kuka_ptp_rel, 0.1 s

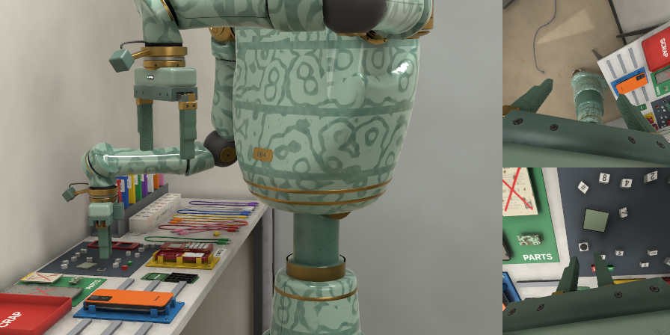R joints -7 13 18 96 52 -112 58, 288 -405 47, 0 1 -100, -60 -80 -1, 26. L joints 90 34 -89 102 124 -109 103, 442 135 360, 0 0 -100, 0 -100 0, 110. Torso joints 499. Base. Camera 1001 1070 503, -60 -78 -16, -79 61 0

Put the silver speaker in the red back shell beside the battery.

R: PTP_REL {A1 0.48, A2 0.07, A3 -0.18, A4 -0.88, A5 -0.41, A6 0.24, A7 0.25}
L: PTP_REL {A1 -0.03, A2 -0.01, A3 0.02, A4 -0.10, A5 -0.01, A6 0.00, A7 -0.09}
